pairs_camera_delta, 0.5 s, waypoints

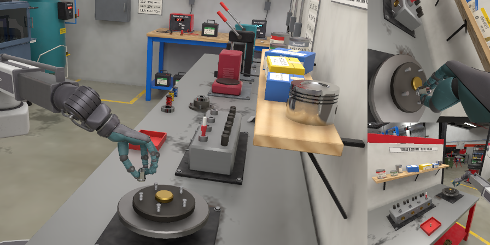R -112 128 1071, 21 98 3, 87 -20 45, 18, tips 16 35 122, 22 65 123, 4 72 123, -12 73 120, -28 75 107. Camera 660, 6 -94 -33

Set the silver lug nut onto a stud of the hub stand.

position x=+44 y=+23 z=-44 rotation rx=-0.6 ry=+6.0 rz=+1.8 grip=-15 thumb thumb_x=+1 thumb_y=+6 thumb_z=-2 index index_x=+0 index_y=-6 index_z=-1 ring ring_x=+0 ring_y=+0 ring_z=+0
